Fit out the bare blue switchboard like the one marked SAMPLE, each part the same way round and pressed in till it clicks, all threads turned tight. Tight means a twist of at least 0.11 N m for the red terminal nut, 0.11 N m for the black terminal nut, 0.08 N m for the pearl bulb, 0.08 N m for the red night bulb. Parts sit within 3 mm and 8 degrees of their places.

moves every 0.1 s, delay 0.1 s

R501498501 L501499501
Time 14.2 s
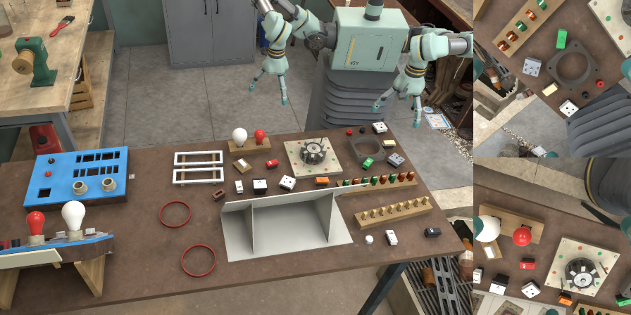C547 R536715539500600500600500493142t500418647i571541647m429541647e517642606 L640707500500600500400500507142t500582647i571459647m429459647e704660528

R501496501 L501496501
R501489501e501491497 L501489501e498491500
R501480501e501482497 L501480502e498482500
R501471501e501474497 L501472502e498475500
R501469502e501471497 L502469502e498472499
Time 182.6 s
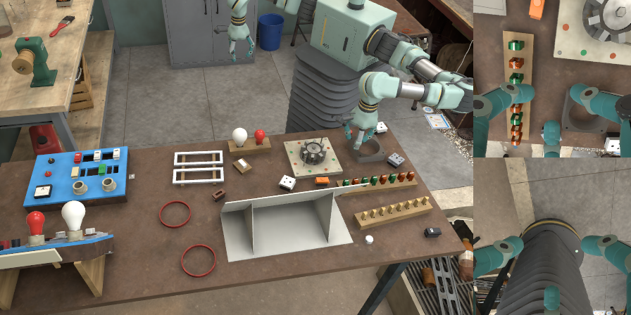C547 R504725617501600502547498588066t500459647i536520647m465520647e498675686 L611732482500600500425500566042t500530647i525485647m475485646e682681486

L552518441499478500500
L552517441499478500500
L553517441499478500500
L553517441499478500500
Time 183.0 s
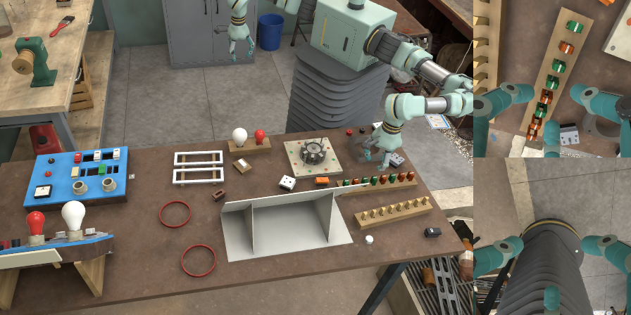C547 R504725617501600502547498588066t500459647i536520647m465520647e498675686 L626738463500600500412500547042t500530647i525485647m475485646e692686490

L553518441499477499500
L552518441499477499500
L552517441499478500500
L552517442499478500500
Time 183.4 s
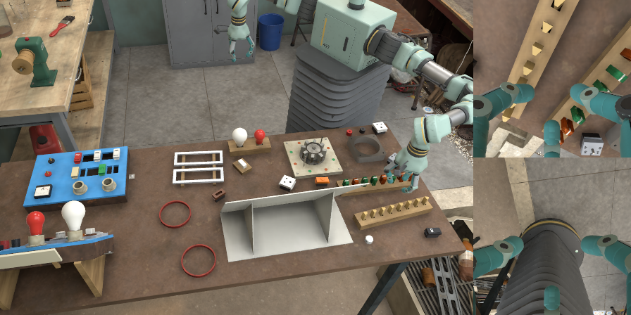C547 R504725617501600502547498588066t500459647i536520647m465520647e498675686 L642744444500600501403500524042t500530647i525485647m475485646e694688491

L551517443499478500500
L548518445499478500500e473498487
L542523452499482500500e467500484
L534528461499486500500
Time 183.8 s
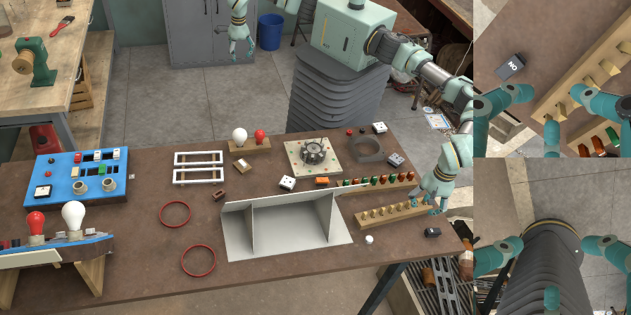C547 R504725617501600502547498588066t500459647i536520647m465520647e498675685 L658750426500600501400500501042t500530647i525485647m475485646e688688488

L522530475
L511528487
L504519495
hold
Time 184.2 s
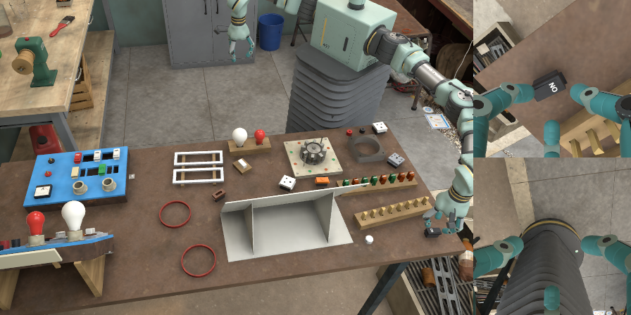C547 R504725617501600502547498588066t500459647i536520647m465520647e498675686 L664760418500600501400500492042t500530647i525485647m475485646e682691485

hold
hold
hold
hold
hold
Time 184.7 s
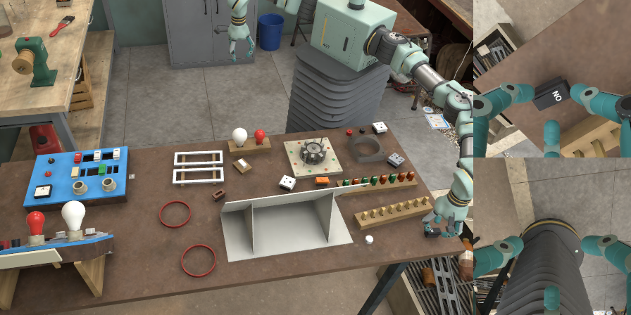C547 R504725617501600502547498588066t500459647i536520647m465520647e498675686 L665761417500600500400500492042t500530647i525485647m475485646e681691485

L499498503
hold
L499497503
hold
hold
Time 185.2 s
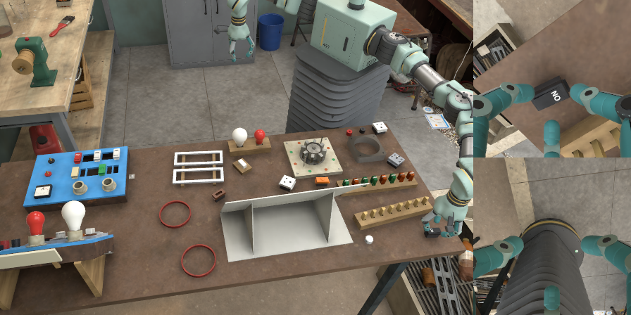C547 R504725617501600502547498588066t500459647i536520647m465520647e498675686 L664761418500600500400500492042t500530647i525485647m475485646e682691485

hold
L498501504500502500500
L497504505500504499500
L497510505
L499513503
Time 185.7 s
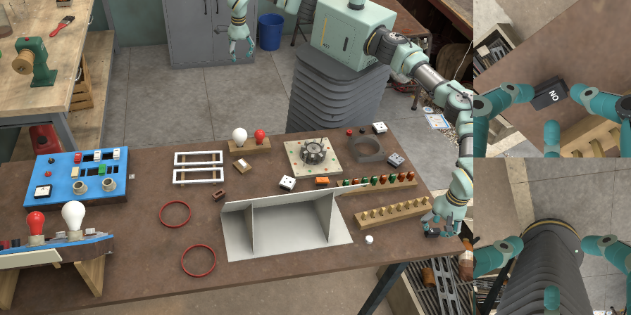C547 R504725617501600502547498588066t500459647i536520647m465520647e498675686 L664762418500600500400500494042t500530647i525485647m475485646e682691485

L499514502
L500512502
L500508502
hold
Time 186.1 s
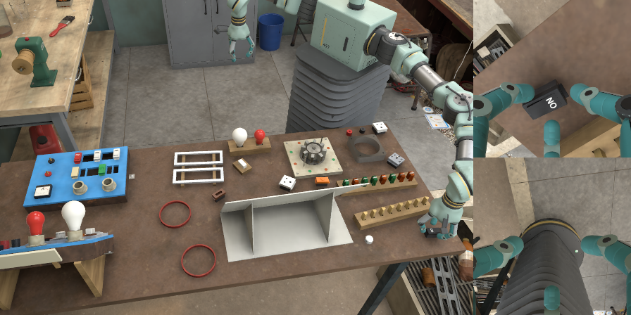C547 R504725617501600502547498588066t500459647i536520647m465520647e498675686 L663767419501600500400501495042t500530647i525485647m475485646e681693485

hold
hold
L500498501
hold
hold
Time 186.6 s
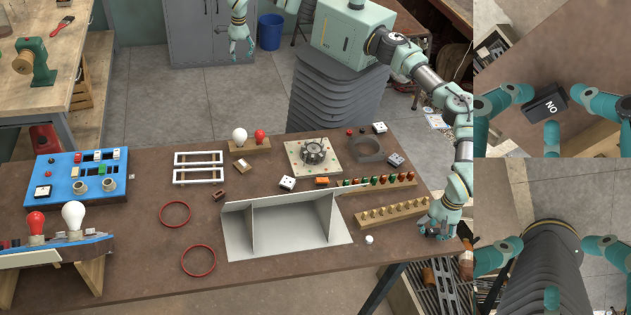C547 R504725617501600502547498588066t500459647i536520647m465520647e498675686 L664768419501600500400501495042t500530647i525485647m475485646e681693485

Lt500495499i496503499m503502500
Lt500494499i495503499m504502500
Lt500494500i495503500m504502500
Lt500496500i496502500m504502500
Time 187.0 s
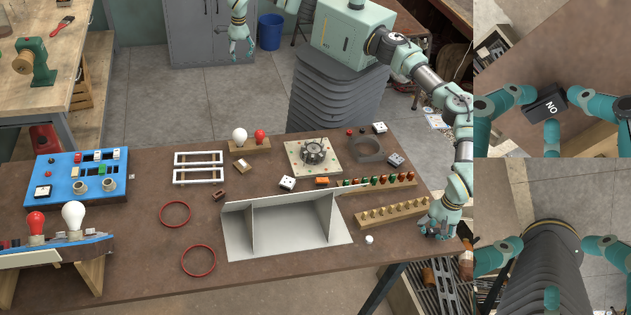C547 R504725617501600502547498588066t500459647i536520647m465520647e498675686 L664768418501600500400501495033t500524646i521488646m478487646e681693485

Lt500496500i496502500m504503500
Lt500495500i496502500m504503500
Lt500495500i496502500m504503500
Lt500499499i498501499m502501499
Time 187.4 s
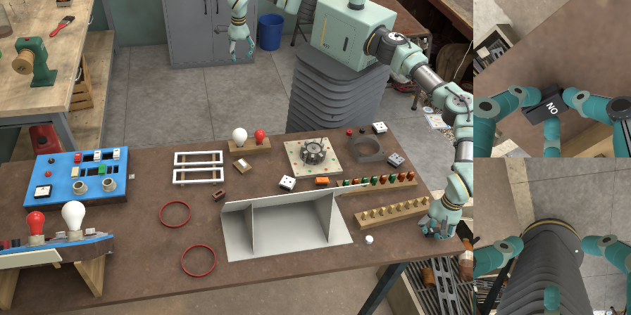C547 R504725617501600502547498588066t500459647i536520647m465520647e498675686 L664768418501600500400501495025t500520647i518489647m481489647e681693485

Lt500496497i493504496m507504496
Lt500492495i488507493m512507493
L500496502499501500500t500490496i486508493m514507493
L500489502499506500500i487507494m513506494
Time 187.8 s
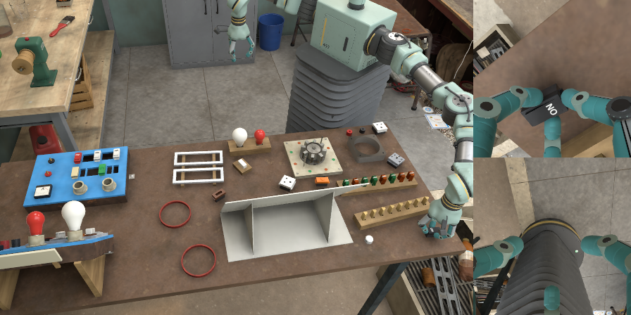C547 R504725617501600502547498588066t500459647i536520647m465520647e498675686 L664768419501600500400501495022t500519645i517491646m483491646e681693485

L500478502500512500500
L499461503500520500500
L496448506500526500500
L487443517500530500500
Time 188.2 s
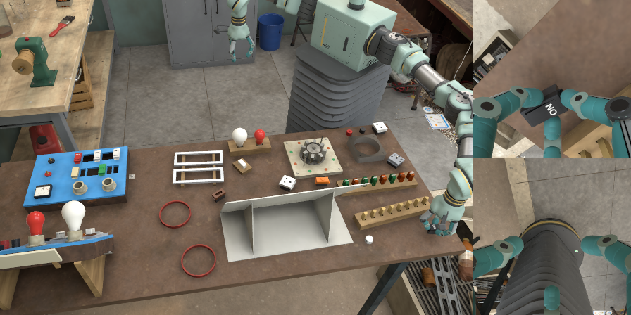C547 R504725617501600502547498588066t500459647i536520647m465520647e498675686 L663759419501600500401501512022t500518646i517491646m483491646e684690486

L476446530500531500500
L464456545500532500500
L456467555500532500500
L450475561500532500500
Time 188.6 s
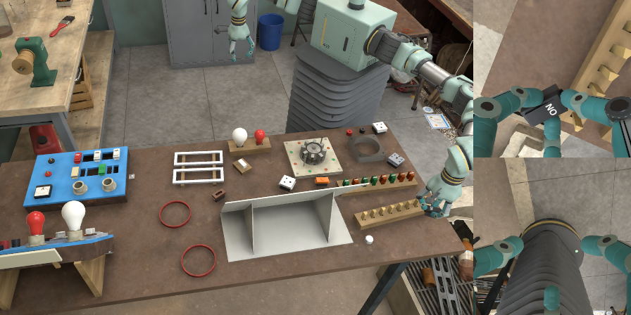C547 R504725617501600502547498588066t500459647i536520647m465520647e498675686 L654745430500600499411501545022t500518646i517491646m483490646e692687490

L447480565501532500500
L445482566501532500500
L445483567501532500500
L445483567501532500500
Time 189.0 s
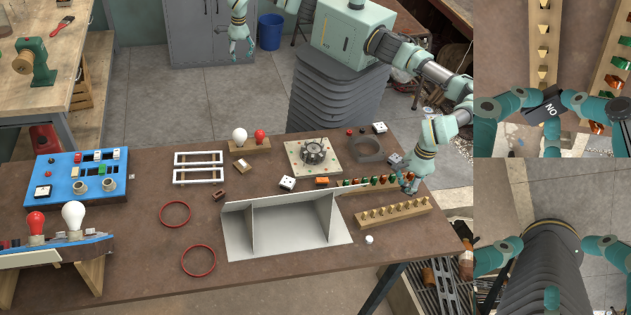C547 R504725617501600502547498588066t500459647i536520647m465520647e498675685 L638739449500600499431501572022t500518646i517491646m483490646e694687491

L445484568501532500500e482487492
L445484568501532500500i487506493m513505494
L445484567501532500500
L445484567501532500500
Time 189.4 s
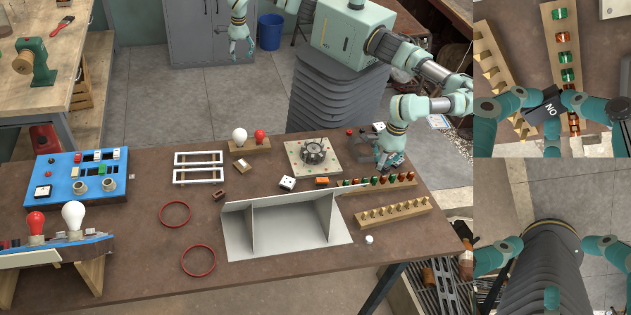C547 R504725617501600502547498588066t500459647i536520647m465520647e498675685 L621734469500600499459501591022t500518646i517491646m483490646e688683488

L445484567501532500500
L445484567501532500500
L447485566501531500500
L452486560501529501500
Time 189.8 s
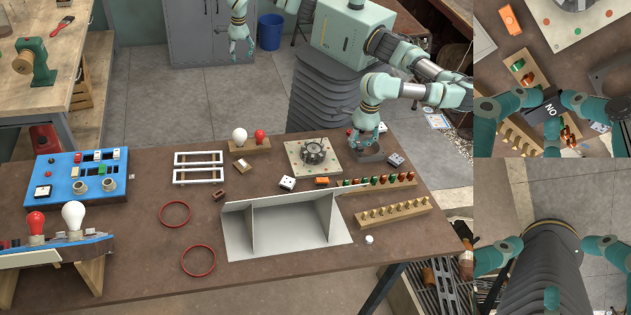C547 R504725617501600502547498588066t500459647i536520647m465520647e498675685 L604730489500600499492501600022t500518646i517491646m483490646e673676484

L460488551501524501500
L473492534501516500500i486505494
L486495519501509500500
hold
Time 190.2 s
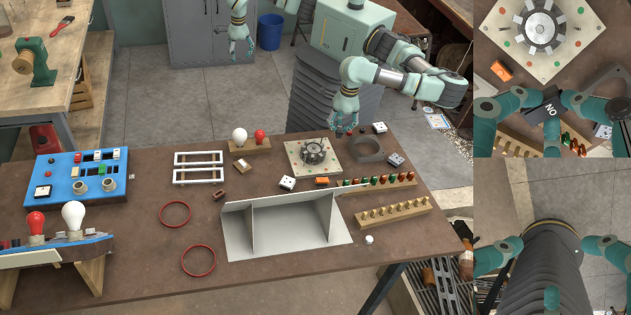C547 R504726617501600502547498588066t500459647i536520647m465520647e498675686 L593727502500600499513501599022t500518645i517490646m483490646e660672482

hold
hold
hold
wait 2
L501499500
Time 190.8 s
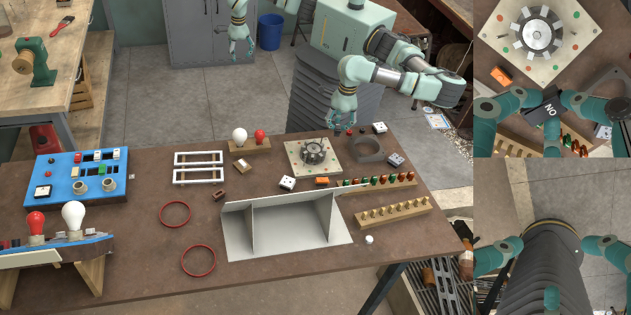C547 R504725617501600502547498588066t500459647i536520647m465520647e498675686 L593727503500600500515500599022t500518645i517490646m483490646e660672482

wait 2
L501499500 B503498496
B513493485
B523487474
Lt500493497i486506493m514504494 B527484469
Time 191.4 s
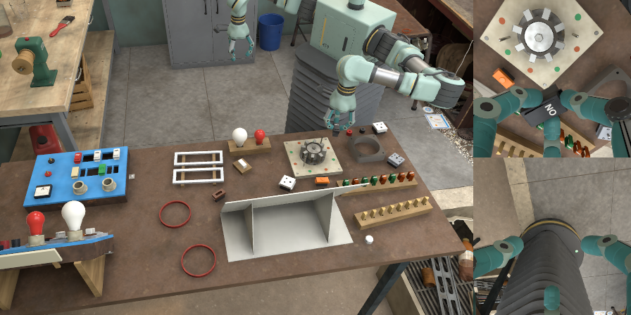C547 R502724620500600502549499587066t500459647i536520647m465520647e495675689 L588727503499600500517500598022t500518645i517490646m483490646e649672480

B522487475
B512493488
B509496496
B516493496
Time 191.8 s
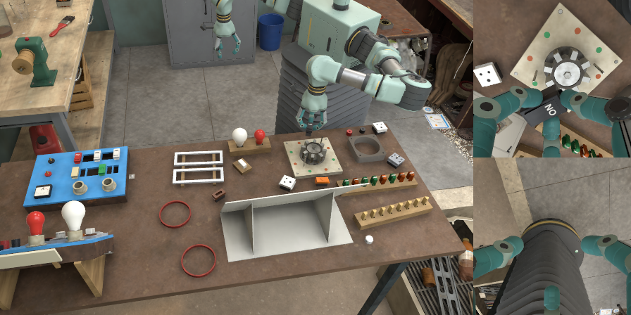C547 R489727626502600502554498584066t500459647i536520647m465520647e491675695 L568727504501600500523500597022t500518645i517490646m483489646e635672478

B528489493
B538484490
B547480488
B552477487
